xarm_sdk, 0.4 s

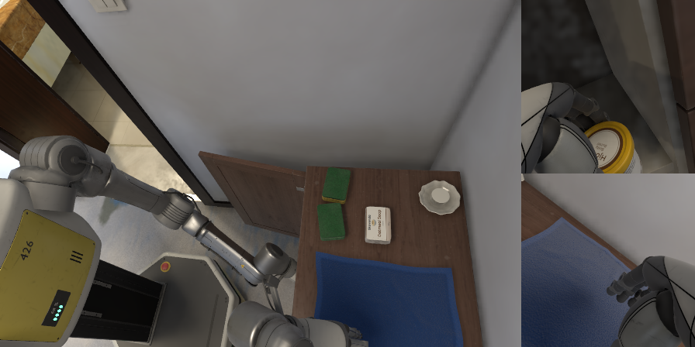R 670 -13 914, 0 0 -100, 100 0 0, 104, tips 9 -10 133, 25 112 135, 7 113 135, -11 113 131. L 619 125 499, 17 -26 -95, -98 -3 -17, 57, tips 13 -15 134, 25 -88 135, 7 -88 135, -11 -83 131. Camera 685 -45 1698, -24 44 -86, 97 15 -19
right.set_servo_cartesian([669.8, -12.7, 913.6, -179.9, 0.1, 90.0])
right.set_gripper_position(850)
right.move_thumb(8.8, -9.9, 133.1)
right.move_index(24.9, 112.2, 134.9)
right.move_middle(6.5, 112.7, 135.3)
right.move_ring(-11.4, 113.1, 131.4)
left.set_servo_cartesian([619.4, 125.0, 498.9, -169.8, -15.1, -90.7])
left.set_gripper_position(467)
left.move_thumb(12.7, -14.7, 134.2)
left.move_index(24.9, -88.1, 135.1)
left.move_middle(6.5, -87.8, 135.5)
left.move_ring(-11.1, -82.9, 131.1)

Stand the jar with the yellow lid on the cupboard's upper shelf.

right.set_servo_cartesian([669.4, -12.7, 913.9, -179.9, 0.1, 90.0])
left.set_servo_cartesian([664.9, 125.8, 486.8, -169.6, -15.0, -90.6])
left.set_gripper_position(347)
left.move_thumb(13.7, -37.7, 130.2)
left.move_index(23.9, -78.0, 134.4)
left.move_middle(6.0, -79.9, 134.3)
left.move_ring(-11.1, -82.8, 131.1)
